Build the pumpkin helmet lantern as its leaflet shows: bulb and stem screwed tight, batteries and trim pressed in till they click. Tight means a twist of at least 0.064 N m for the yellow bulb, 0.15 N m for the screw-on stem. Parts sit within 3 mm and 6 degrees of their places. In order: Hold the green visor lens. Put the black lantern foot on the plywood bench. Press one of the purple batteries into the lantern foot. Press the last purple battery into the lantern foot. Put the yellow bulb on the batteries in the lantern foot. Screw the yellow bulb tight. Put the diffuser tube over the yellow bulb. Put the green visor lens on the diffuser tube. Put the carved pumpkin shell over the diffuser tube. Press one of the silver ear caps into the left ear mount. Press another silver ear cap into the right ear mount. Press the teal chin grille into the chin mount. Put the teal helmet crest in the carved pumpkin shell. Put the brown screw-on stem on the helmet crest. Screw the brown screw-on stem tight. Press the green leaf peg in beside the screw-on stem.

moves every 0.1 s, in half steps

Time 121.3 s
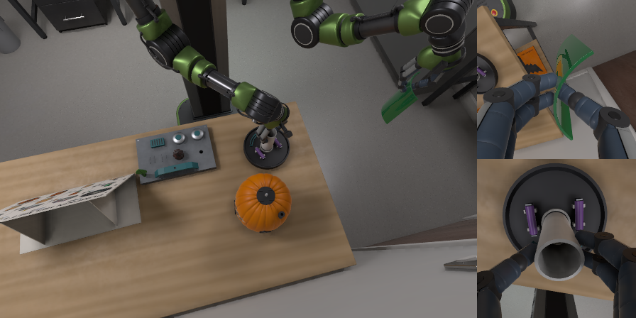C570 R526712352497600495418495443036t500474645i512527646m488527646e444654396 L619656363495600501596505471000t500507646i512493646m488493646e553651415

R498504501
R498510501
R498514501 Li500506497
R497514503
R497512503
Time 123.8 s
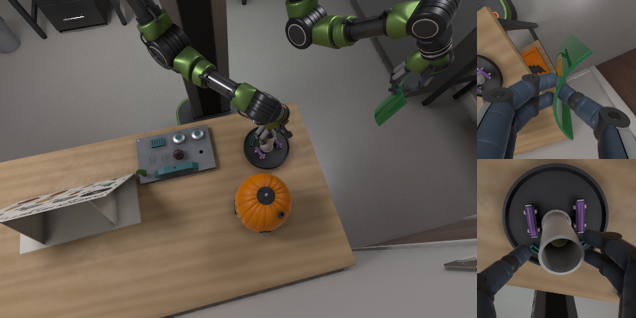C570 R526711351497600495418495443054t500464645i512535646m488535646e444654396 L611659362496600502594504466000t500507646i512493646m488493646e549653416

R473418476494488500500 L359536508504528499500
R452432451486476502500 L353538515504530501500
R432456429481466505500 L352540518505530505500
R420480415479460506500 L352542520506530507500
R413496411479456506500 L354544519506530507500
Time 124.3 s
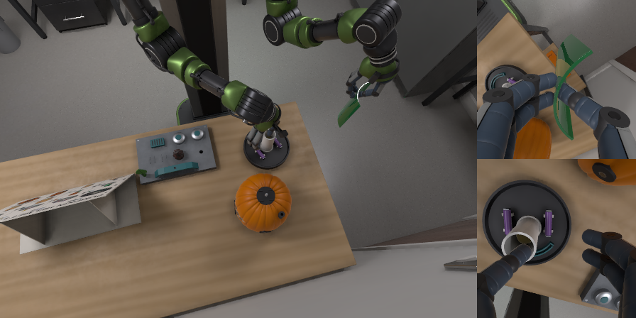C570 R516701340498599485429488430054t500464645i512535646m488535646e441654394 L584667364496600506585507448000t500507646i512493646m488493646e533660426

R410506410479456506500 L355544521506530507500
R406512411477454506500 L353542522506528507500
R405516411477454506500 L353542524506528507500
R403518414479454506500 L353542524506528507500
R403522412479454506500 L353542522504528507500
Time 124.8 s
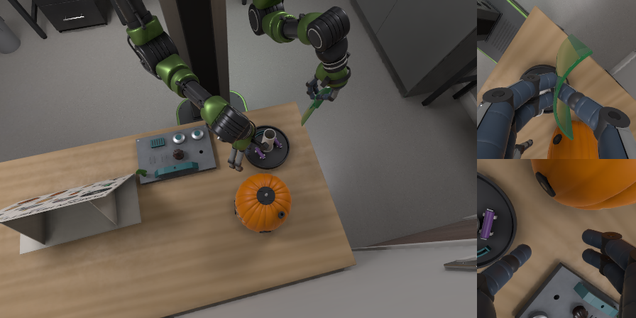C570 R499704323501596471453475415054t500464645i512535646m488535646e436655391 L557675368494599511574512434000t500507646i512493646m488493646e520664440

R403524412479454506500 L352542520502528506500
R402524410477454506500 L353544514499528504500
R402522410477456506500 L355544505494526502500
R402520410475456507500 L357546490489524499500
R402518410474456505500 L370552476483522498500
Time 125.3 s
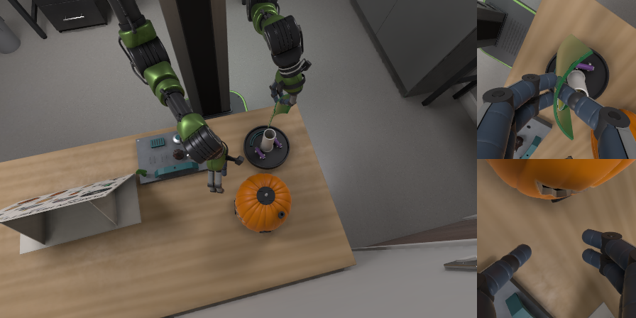C570 R481708305509590458480461410054t500464645i512535646m488535646e430655387 L530684369496599510561510422000t500507646i512493646m488493646e516664454

R403516412474456505500 L391566464481516497500
R405512419479456506500 L423574464481512499500
R408510433481458507500 L454578475487506499500
R424506454487466507500 L478564487
L491542496
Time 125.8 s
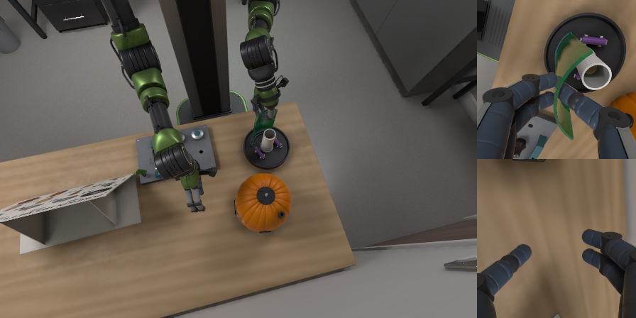C570 R465711291519585451506449414054t500464645i512535646m488535646e425655384 L517697363498600502556503417000t500507646i512493646m488493646e518664459

R475500490497488503500
hold
hold
hold
hold
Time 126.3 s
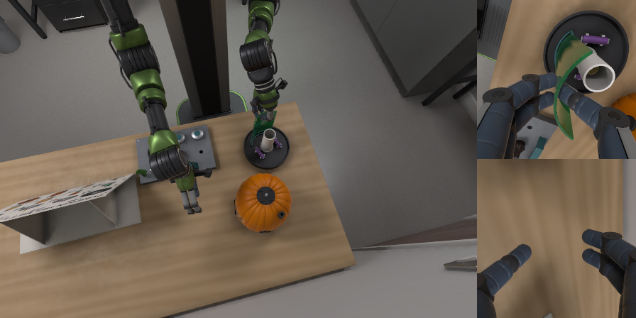C570 R463711290519585451509449415054t500464645i512535646m488535646e424655383 L517698363497600501556502417000t500507646i512493646m488493646e518663460

hold
L501498502
R502498501
L502498501
hold
R501498502
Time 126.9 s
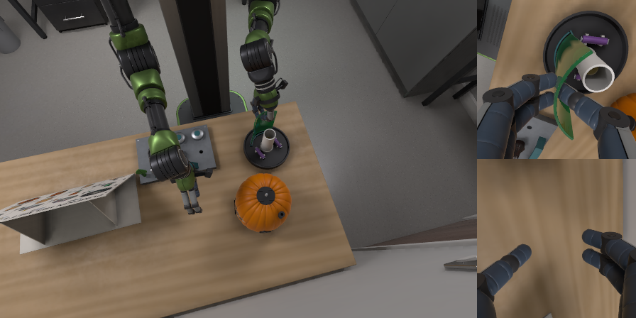C570 R463711290519585451509449415054t500464645i512535646m488535646e424655383 L518698363497600501556502417000t500507646i512493646m488493646e518663460

hold
hold
L496504501
L496510501
L496514501
L497516503
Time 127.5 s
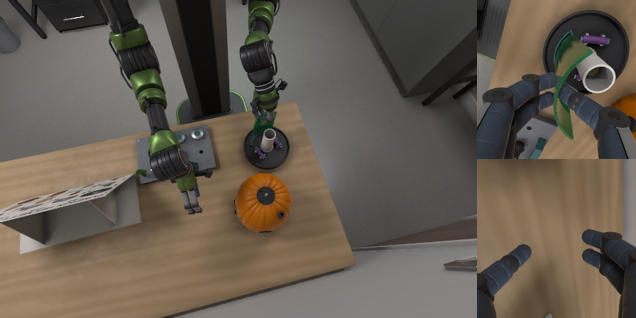C570 R463711290519585451509449415054t500464645i512535646m488535646e424655383 L517700363497600501556502417000t500507646i512493646m488493646e518663460

L499516502
L499518502t500491496i500506498
L501518502
L501516502
L501514502
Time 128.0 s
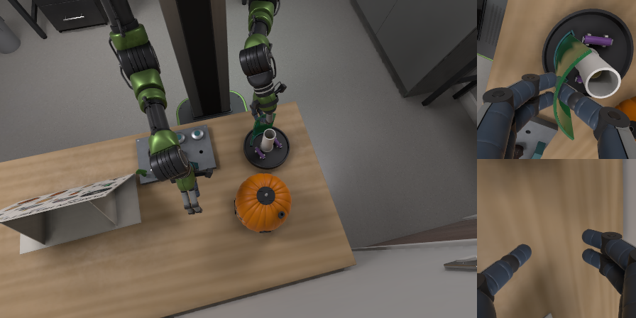C570 R463711290519585451509449415054t500464645i512535646m488535646e424655383 L517703363497600501556502417000t500507645i512492646m488493646e518663461

L499510502
L499506502
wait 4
L501500502
hold
hold
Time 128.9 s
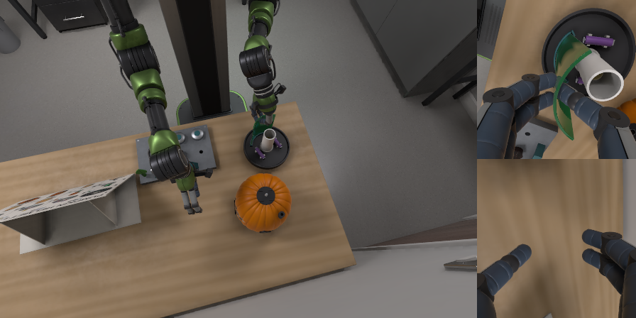C570 R463711290519585451509449415054t500464645i512535646m488535646e424655383 L517704363497600501556502417000t500507645i512492646m488493646e518663462

R510494497493486498500t500501500i500499500m500499500 Lt500496499i500503499m500504499
R517490495489470497500t500506499i500496500m500496500 Lt500501500i500501500m500501500
R521490494485458498500t500501500i500499500m500499500 Lt500502500i500498500m500498500
R519490495484452500500t500506499i500495500m500495500 Lt500503500i500497500m500497500
R514492496482450503500t500499500i500499500m500499500 L501496502t500503500i500496500m500496500
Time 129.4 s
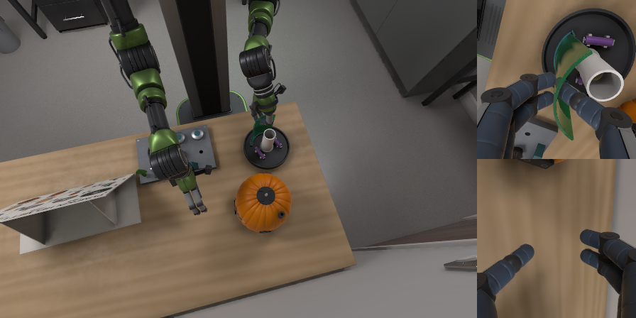C570 R466710289531581450525443422047t500468645i512532646m488532646e424655384 L517705363497600501556502417002t500510646i512490647m488490647e518663462

R510494499481448505500t500504500i500497500m500497500 L501488502t500508500i500492500m500492500
R504494501481448507500t500498501i500501500m500501500 L499478502t500516500i500485500m500485500
R502494501481448507500 L499468502t500522500i500479500m500479500
R500494500482448509500m500501500 L499458502i500484500m500483500
R500494500482450509500 L501450498500498500500i500490500
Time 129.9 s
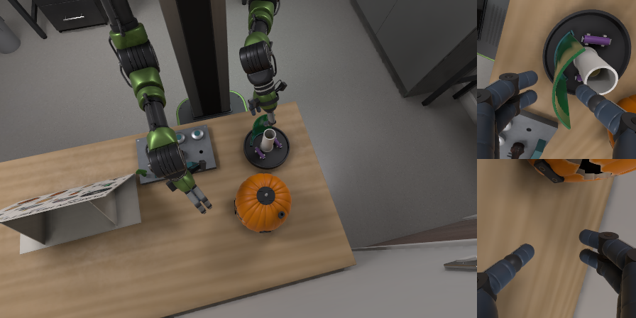C570 R468709288544577453551436443048t500467646i512532646m488532646e423656385 L517700363497600501556502417044t500531646i512470647m488470647e518663461

R500494500482450511500 L514444474497488503500
R502494499482450511500 L531444444491474506500m500499500
R502494499482450511500 L547458418488464509500
R502494499482448511500 L559478402487456512500
R502492501482448511500 L565496394487452514500
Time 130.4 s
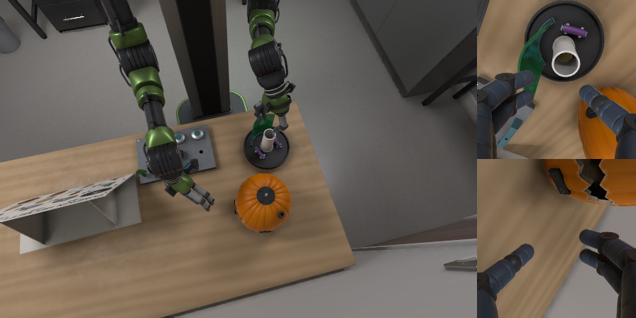C570 R469708288553575461570435471048t500467646i512532646m488532646e422656386 L524692351493600494570501429048t500534646i512468647m488468647e517664450

R502490501482448511500 L571508391487450514500
R502490501482450511500 L575516390485450514500
R504490501482450511500 L577522389485450512500
R504488501482450511500 L578526389485450512500
R506488500482450511500 L577530389487450512500
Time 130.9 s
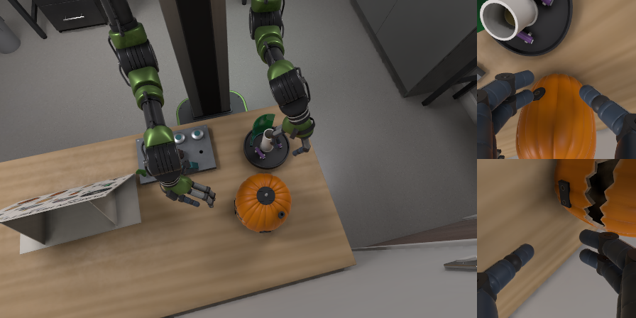C570 R469706288559575471579439503048t500467646i512532646m488532646e422657387 L538696329487598483589504455048t500534646i512468647m488468647e518663432

R506488500483450513500 L574532386487450514500
R508488500483450513500 L571536382487450514500
R508486500481450513500 L568536379485450512500
R508486500482448511500 L566536380485450512500
R508486500482448511500 L569528383484450510500
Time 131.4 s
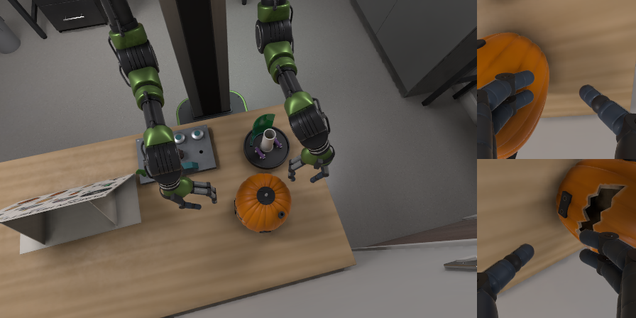C570 R471704288561577483577447536048t500467646i512532646m488532646e422656386 L551703306486594470598510486048t500534646i512468647m488468647e524657412

R508484500482450511500 L572518395487446512500
R508484500481450513500 L557508425495422522500
R511484501481450513500 L535500458503398534500
R511484501481450513500 L516498483512376545500
R511484501480450511500 L505496497516366552500
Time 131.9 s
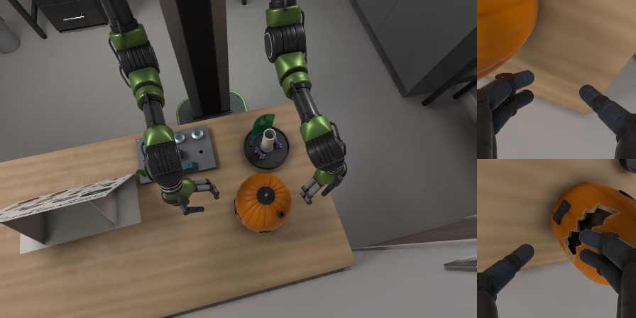C570 R473701288558581493564459565048t500467646i512532646m488532646e423656385 L560705294488592462587528541048t500534646i512468647m488468647e530646394

R512482499480450511500 L502496501518360555500
R512482499480450511500 L501496502519360557500
R514482498481450513500 L501496504519360557500
R515482500481450513500 L501496504519360557500
R517482502481450513500 L500496506519360559500
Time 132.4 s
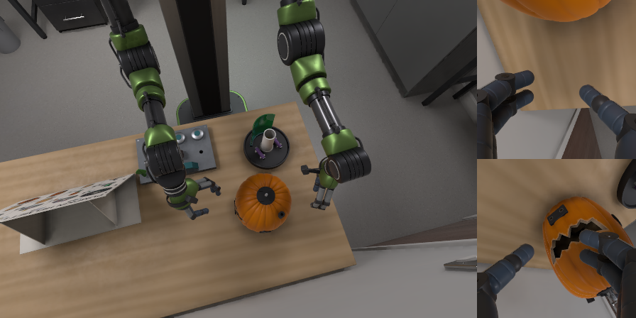C570 R476699288552585501541473587048t500467646i512532646m488532646e423655384 L560705293490592461507539592048t500534646i512468647m488468647e537634381

R517480502480450511500 L500496506519360559500
R517480504480450511500 L500496506518360559500
R519480503478452512500 L499496504518360559500
R519480503478452512500 L499496504518360559500
R519482503478452512500 L499496504516360562500
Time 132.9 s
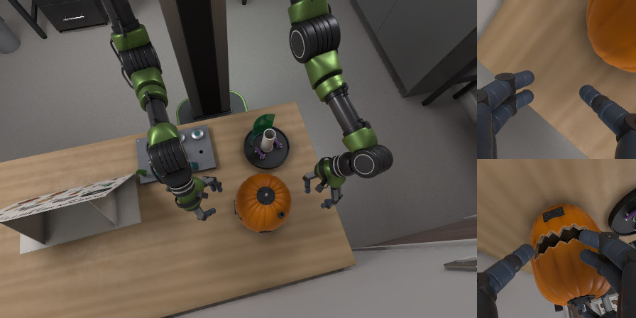C570 R479695288544590505512488599048t500467646i512532646m488532646e425654383 L560705294490592463421515559048t500534646i512468647m488468647e545630381

R517482502479452514500 L497496505516358560500
R515484502479452514500 L499498504516358560500
R510484497475454517500 L497498505516358560500
R505486495475456517500 L497498505514358561500
R501490496481468513500 L495496505514358561500
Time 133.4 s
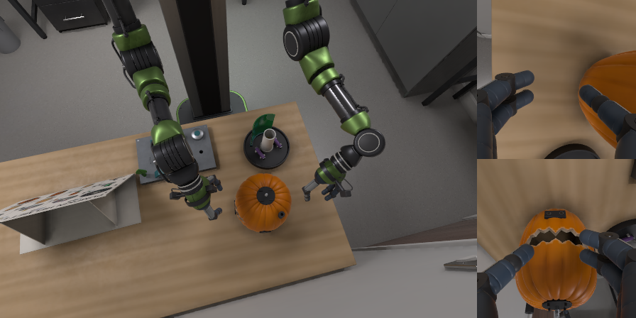C570 R481693288533594503482503598048t500467646i512532646m488532646e426654382 L561705294490593463407478471048t500534646i512468647m488468647e544643394

L495496503513358559500
L497496503513358559500
L494496502515366556500
L491490498520398544500
L488482493526436535500
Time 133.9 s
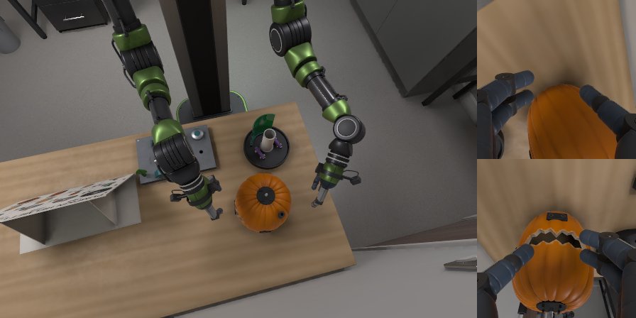C570 R481692287531595502477505597048t500467646i512532646m488532646e426654382 L560705294487593466470463412048t500534646i512468647m488468647e536653407

L487474489531468525500
L483468490535484522500
L479462491537490521500
L473454491537492521500
L471448493538492519500
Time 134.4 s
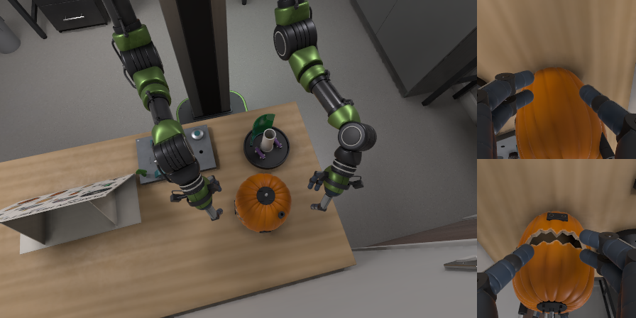C570 R481692287531595502477505597048t500467646i512532646m488532646e426654382 L556699292475596485485481403048t500534646i512468647m488468647e538648399

L472446495536492518500
L479458497528494513500
hold
hold
hold
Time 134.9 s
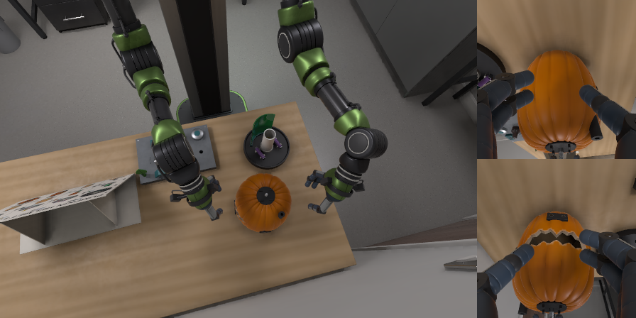C570 R481692287531595502477505597048t500467646i512532646m488532646e426654382 L553693292469595498489494401048t500534646i512468647m488468647e540642391

hold
hold
hold
R498498501
L496496501
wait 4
R507526504 L492526502
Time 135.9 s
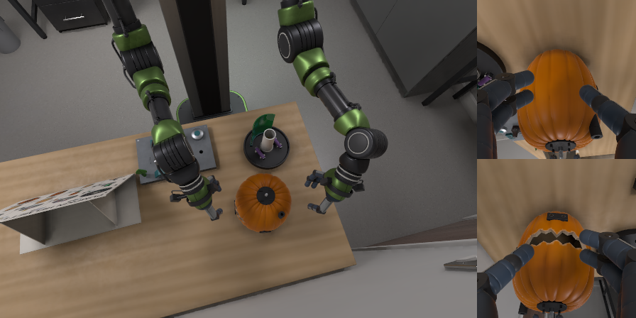C570 R481692287531595502477505597048t500467646i512532646m488532646e426654382 L552692292469595498489494401048t500534646i512468647m488468647e539642391

R516556504 L484556502
R529592507 L474592503
R535614507 L469612502
R537616507 L468616502
R533608508 L472606503
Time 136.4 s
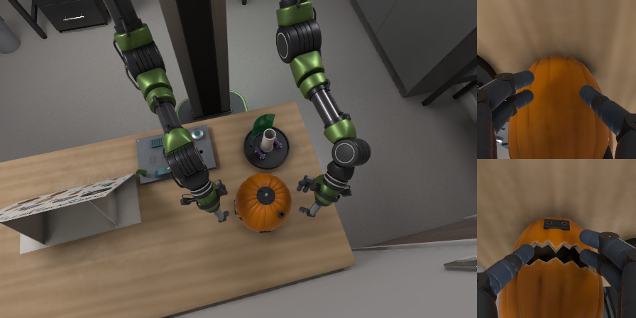C570 R486708288530595503477505597048t500467646i512532646m488532646e428653382 L549708291468595498489495401048t500534646i512468647m488468647e538642390

R526588506 L476586504498500499500
R522568505 L480566503
R520542505 L478542504
R520522505 L476522502
R520508505 L478508502
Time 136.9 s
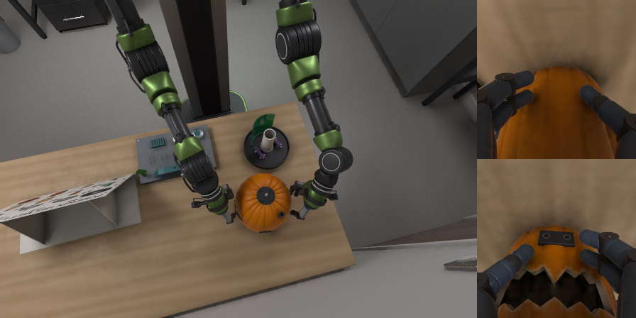C570 R491721288530595502477505597048t500467646i512532646m488532646e431652380 L545721291469595498489494401048t500534646i512468647m488468647e537640388

R517498504 L480498501
R512484505500502500500 L488484501500502500500
R506466509499506498500 L490466501500506500500
R506438517499510498500 L492438500500510500500
R508412529499514498500 L494414502500516500500
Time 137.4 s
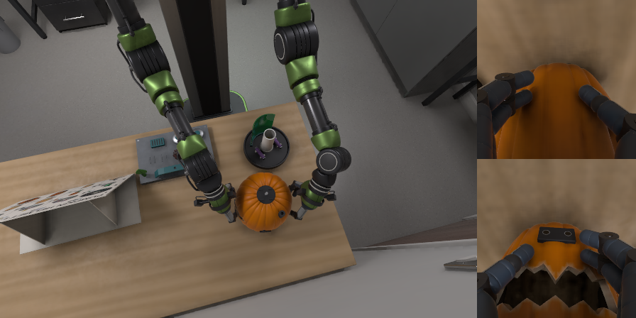C570 R493718289530595501479505598048t500467645i512532646m488533646e431652381 L543718291470595498487494401048t500533646i512468647m488467647e536641389

R507390544499518498500 L494392510500520500500
R509376560499522498500m500499501 L495378520501522502500
R513374575499524498500m500498501 L496374534501524502500t500501500m500502500
R514376587499524498500 L499376546501524502500m500503499
R518384601500524500500t500499500 L501386558502526501500
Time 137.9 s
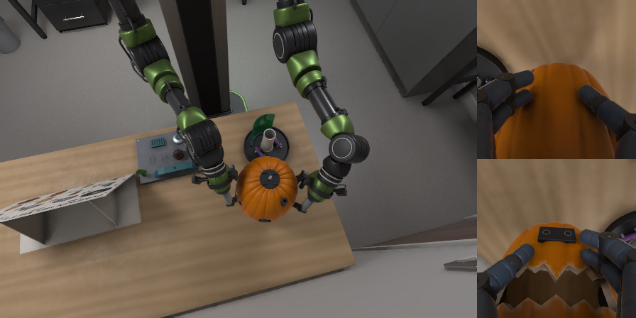C570 R494697299530595497493506600048t500467645i512532646m488533647e429657391 L544697294470595502474493404048t500533646i512468647m488466647e536644392

R519394611500524500500 L500396570502526501500m500504499
R522406623500524500500 L501410582502526501500
R524418630501524498500t500499500m500498499 L501420591502524501500
R523430637501524498500m500497499 L501434599502524501500
R525442642501524498500 L501444605502524501500m500504500
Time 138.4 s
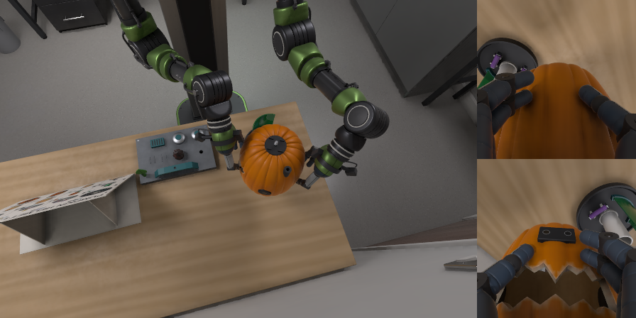C570 R497681321529595492508506599049t500467645i512532646m488533647e427661403 L545680308471595506459493409048t500533646i512468647m488467646e537648399

R526454646499524498500 L502458609502524501500
R526464648499524498500 L502468611502526501500
R528474648499524498500 L501476614502524501500
R527480644501522498500 L500484612502524501500t500501499m500505499
R525486628501520498500 L500490601502522501500
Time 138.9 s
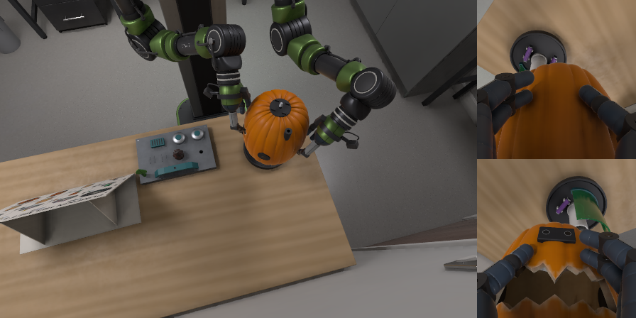C570 R501675348527595487524506597049t500467645i512532646m488533647e424663413 L547674328472596511445494416048t500533645i512468647m488467647e536654409

R521490606501516498500 L497494585502518501500
R515494573 L495496559
R511496541499506498500
Rm500496499 L492498517502504501500t500500501
hold
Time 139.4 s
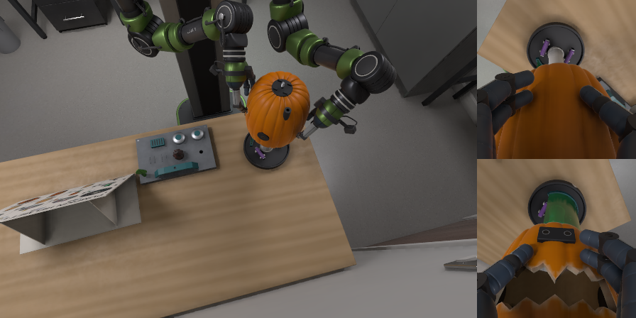C570 R503674362526595485531506595049t500466645i512532646m488532647e424663416 L548674339473595513439494421049t500534645i512468647m488467646e535656414

R502496501 Lt500500501
Rm500497500 Lm500505500
R502500499 L492502508
R502522499 L492524508
R502550499t500501500 L491552506
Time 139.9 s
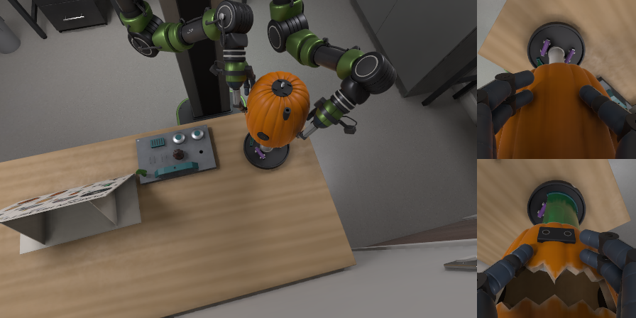C570 R503675363526595485531506595049t500466645i512532646m488532647e423663416 L548674339473595513439494421048t500534645i512468647m488468647e535656415

R502584499 L491588506t500499500
R501608498 L491612504m500505499
R501624498m500496500 L491626504
R500628500 L491632506
R500618500 L491622506
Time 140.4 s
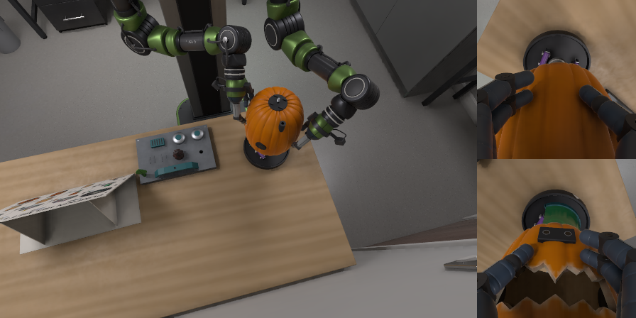C570 R503694362526595486531506595048t500467645i512532646m488533647e417664419 L548693339473595514439494421048t500533645i512468647m488467647e533658419

R502602499 L491608506
R502582499 L491586506
R502562499 L491566506m500506499
R502540499 L491542506
R502520499499500498500m500496499 L491524506
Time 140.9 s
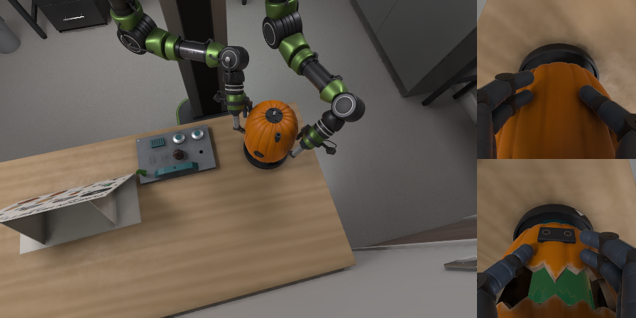C570 R503710363526595486531506595048t500467645i512532646m488532647e414664420 L547710339473595514439494421048t500533645i512468647m488468647e531659421

hold
hold
hold
hold
R505500497 L495504503
R505504497 L495508503
